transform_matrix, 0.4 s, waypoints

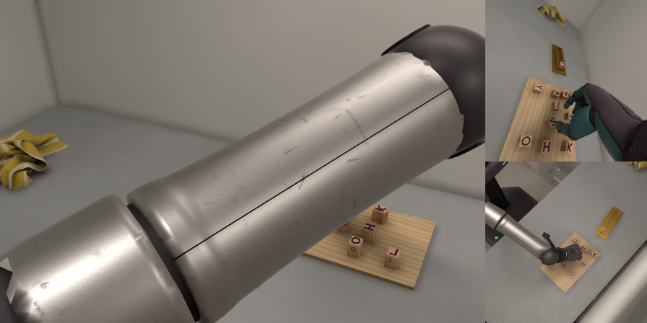R 705 -32 96, 1 -1 -100, 39 92 -1, 17, tips 16 24 124, 15 70 126, 6 43 74, -10 40 66, -21 39 59. Base. Camera -42 -206 589, 78 38 -50, 43 -90 -2
matrix: -0.920 0.393 0.008 0.705 0.392 0.920 -0.011 -0.032 -0.011 -0.007 -1.000 0.096; gripper: 0.017; thumb: 0.016 0.024 0.124; index: 0.015 0.070 0.126; middle: 0.006 0.043 0.074; ring: -0.010 0.040 0.066; little: -0.021 0.039 0.059
base: 0.000 0.000 0.000

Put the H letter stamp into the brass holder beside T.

matrix: -0.994 0.107 -0.001 0.695 0.107 0.994 0.004 -0.094 0.001 0.004 -1.000 0.080; thumb: 0.016 0.024 0.125
